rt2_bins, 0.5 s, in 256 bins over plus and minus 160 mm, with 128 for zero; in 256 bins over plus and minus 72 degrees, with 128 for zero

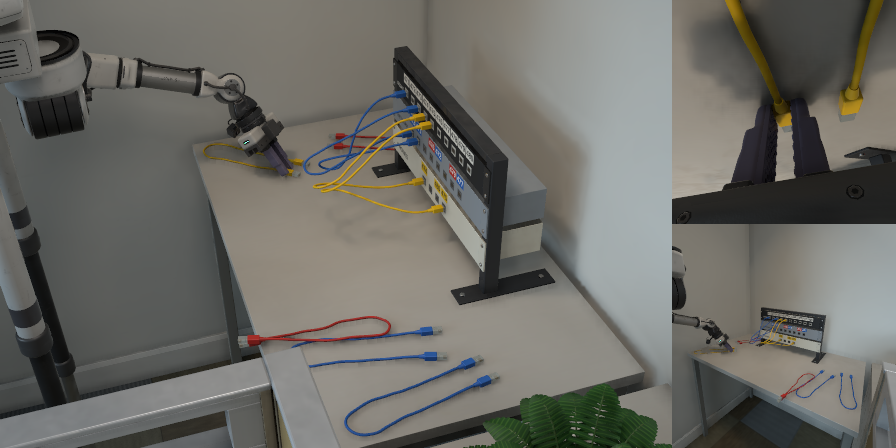R 698 271 16, 42 -40 -82, 68 73 0, 13. Base. Camera 298 -1448 1111, 23 78 -58, 95 -31 -4

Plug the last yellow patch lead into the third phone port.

0 107 99 148 128 128 128 254 128 128 128
